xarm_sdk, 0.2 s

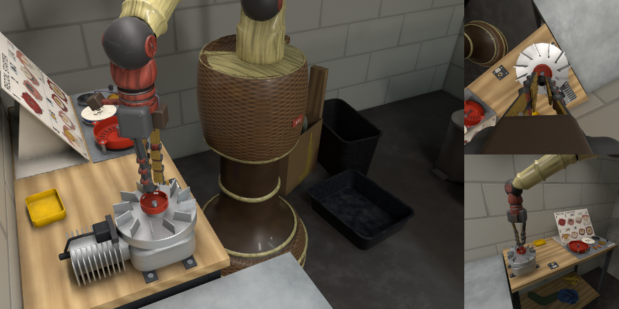R 284 -706 187, 0 1 -100, 53 -85 -1, 18. Base. Camera 831 -1110 718, -52 62 -58, 77 64 0
arm.set_servo_cartesian([283.8, -706.3, 187.4, -179.5, -0.1, 32.3])
arm.set_gripper_position(114)
base.move(0.0, 0.0, 0.0)

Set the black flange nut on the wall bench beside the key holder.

arm.set_servo_cartesian([275.1, -702.2, 200.0, -179.6, 0.9, 33.3])
arm.set_gripper_position(59)
